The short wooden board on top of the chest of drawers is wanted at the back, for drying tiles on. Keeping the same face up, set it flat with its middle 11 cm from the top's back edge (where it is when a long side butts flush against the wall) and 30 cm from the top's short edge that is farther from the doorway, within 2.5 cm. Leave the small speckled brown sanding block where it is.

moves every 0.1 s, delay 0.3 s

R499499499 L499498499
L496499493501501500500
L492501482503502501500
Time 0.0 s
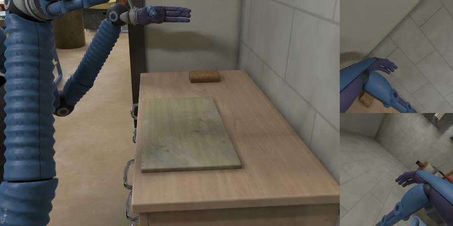C525 R481507387598486484483493402116t515473639i523611642m506611642r489611637e427625360 L500547555557496418418495443116t515527639i523389642m506389642r489389637e377646597

L486504469506504502500
L482506458508506502500
L480508452509507502500
L479510451509508503500
L479511451509508503500
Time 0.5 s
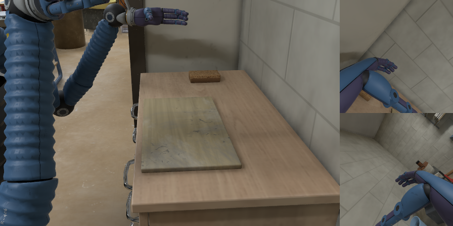C525 R481507387598486484483493402116t515473639i523611642m506611642r489611637e427625360 L496548546554502416416496446116t515527639i523389642m506389642r489388637e377646597

L479512451509508503500
L479513451510507503500
L480514452510507503500
L480515453509507503500
L480515453509508503500
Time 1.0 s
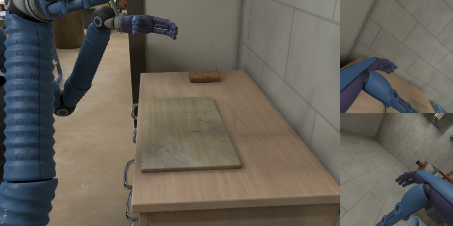C525 R481507387598486484483493402116t515473639i523611642m506611642r489611637e427625360 L486556520542518411410499457116t515527639i523389642m506389642r489388637e379646596

R498498500 L480516453509508503500
L480517453509507503500
L480519453509507502500
L481519454509507502500e514500486
L481520455509507503500
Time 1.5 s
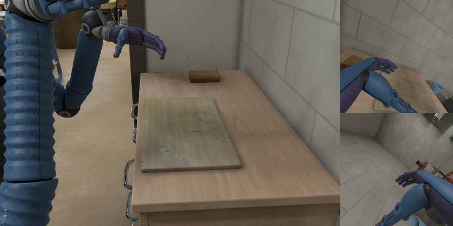C525 R481507387598486484483493402116t515473639i523611642m506611642r489611637e427625360 L475566495529534411405500469116t515527639i523389642m506389642r489388637e385645592

L481520455509507503500
L481521454508507503500
L481523455508507503500
L482522458508507502500
L484520462508506502500
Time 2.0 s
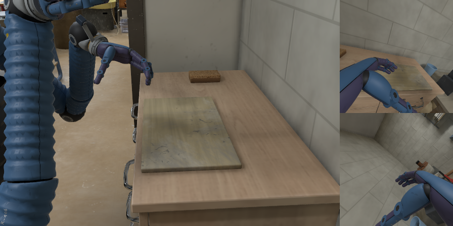C525 R481507387598486484483493402116t515473639i523611642m506611642r489611637e427625360 L467576474518548414402500479116t515527639i523389642m506389642r489388637e393646583

L487517469506505502500e510500483
L490512477504504502500e507499488
L494507487503502501500
L497501495
hold
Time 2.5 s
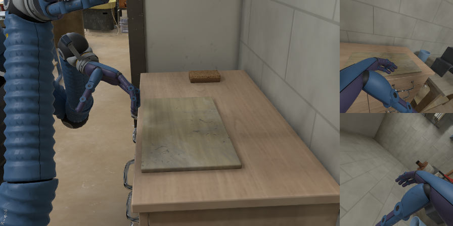C525 R481508386598486484483493402116t515473639i523611642m506611642r489611637e427625360 L457590451506560420400498491116t515527639i523389642m506389642r489388637e398648571

hold
hold
hold
L498497501
L498497502
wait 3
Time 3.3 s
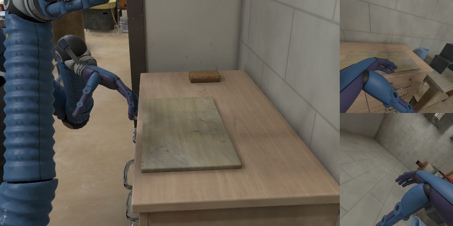C525 R481508386598486484483493402116t515473639i523611642m506611642r489611637e427625360 L457591449505562422400497492116t515527639i523389642m506389642r489388637e400647568

L500509501
L502519501
L504520501
L507513502
R499498501 L511506502
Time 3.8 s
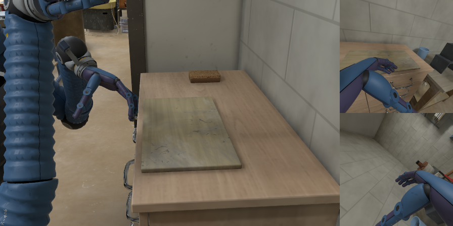C525 R481508386598486484483493402116t515473639i523611642m506611642r489611637e427624360 L457594449505562422400497492116t515527639i523389642m506389642r489388637e398648569

L514501502
L518498502
L523498502e510493502
L530499502e513491502
L535499502r500497499e514491501
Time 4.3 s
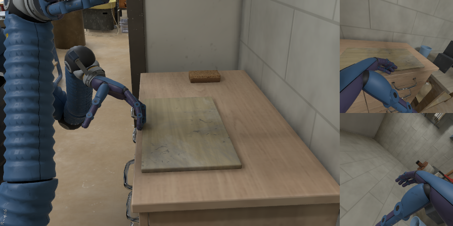C525 R481507386598486484483493402116t515473639i523611642m506611642r489611637e427625360 L461599450505562422400497492116t515527639i523389642m506389642r490389638e395649571

L538498503r499496499
L538498503
L538498503r499496499
L538498502r499496499
L538498503
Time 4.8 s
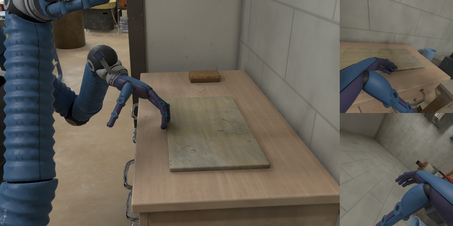C525 R481508386598486484483493402116t515473639i523611642m506611642r489611637e427625360 L480599451505562422400497492116t515527639i523389642m506389642r490390638e402645571

L537498503r499496500
L532499503e514490498
L526498502
L519499502
L513498501
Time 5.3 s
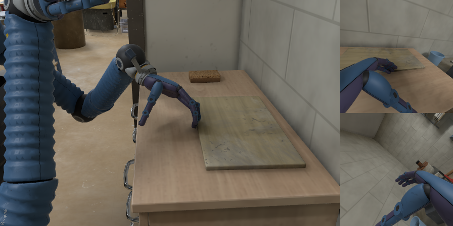C525 R481508386598486484483493402116t515473639i523611642m506611642r489611637e427625360 L498599452504562422400497492116t515527639i523389642m506389642r489388637e410640569

L506498501r500497499
hold
L500499502r499494498
Lr499493498
hold
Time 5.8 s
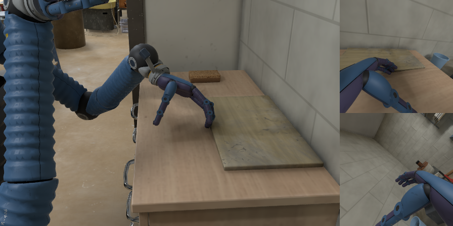C525 R481507386598486484483493402116t515473639i523611642m506611642r489611637e427625360 L507599452505562421400497492116t515527639i523389642m506389642r490391638e414637568

L498495502r499491497
L494489501
L490479503499500500500r500491497
L486469505498500499500r500498500
L479462509497500499500r501504502
L472459513496500500500r501506502
L465460516495501500500e498496512
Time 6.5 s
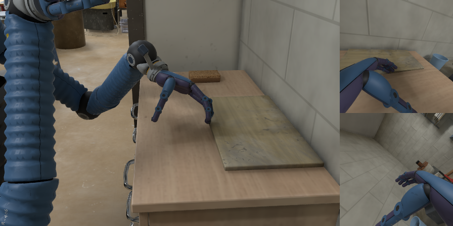C525 R481508386598486484483493402116t515473639i523611642m506611642r489611637e427625360 L506596452505562421400497492116t515527639i523389642m506389642r489384636e415636568

L460464518495501500500e495498515
L461472517496500500500
L467480515497500500500
L477487510
L489493505499501500500
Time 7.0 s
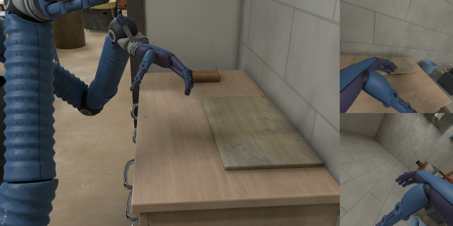C525 R481507386598486484483493402116t515473639i523611642m506611642r489611637e427624360 L493577457505556417400497492116t515527639i523389642m506389642r490388637e415634572

hold
hold
hold
hold
hold
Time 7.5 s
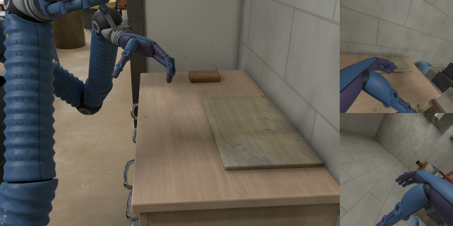C525 R481507386598486484483493402116t515473639i523611642m506611642r489611637e427625360 L481570462506553415400497492116t515527639i523389642m506389642r490388637e413634575

hold
hold
hold
hold
hold
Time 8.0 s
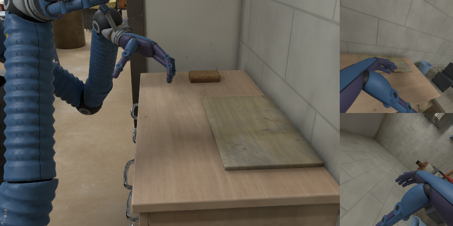C525 R481507386598486484483493402116t515473639i523611642m506611642r489611637e427625360 L481570462505553415400497492116t515527639i523389642m506389642r490388637e413634575

hold
hold
